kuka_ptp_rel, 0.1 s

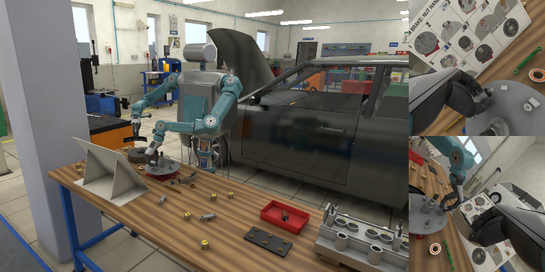R joints 17 58 -32 118 57 -34 -2, 450 -202 207, 27 24 -93, 70 62 36, 1, tips 15 39 125, 24 55 126, 7 55 125. L joints 51 7 -68 75 24 -78 61, 494 3 98, -21 -1 -98, -98 1 21, 19, tips 15 -27 124, 24 -61 125, 6 -61 125. Torso joints 420. Base. Camera 1394 1086 715, -75 -59 -31, -62 78 1

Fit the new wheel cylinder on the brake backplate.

R: PTP_REL {A1 0.00, A2 -0.02, A3 0.01, A4 0.03, A5 -0.07, A6 -0.04, A7 0.05}
R: GRIP(0.0)
L: PTP_REL {A1 -0.25, A2 -0.07, A3 -0.10, A4 -0.41, A5 -0.21, A6 0.49, A7 0.00}
L: GRIP(4.6)
L: SET_thumb({thumb_x -0.9, thumb_y -1.1, thumb_z 0.2})
